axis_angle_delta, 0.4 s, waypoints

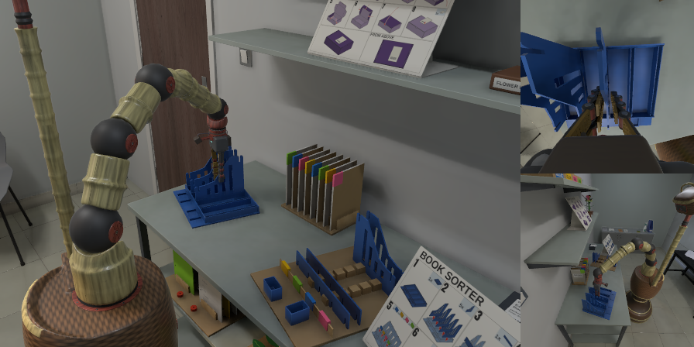R 547 469 113, 0 0 -100, -6 -100 0, 15. Base. Camera -27 -1064 917, 40 81 -44, 90 -44 -1

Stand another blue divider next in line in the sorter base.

position: -4.7 -1.8 4.2; rotation: 0.02 -0.07 1.00 2.3
base: 0.0 0.0 0.0
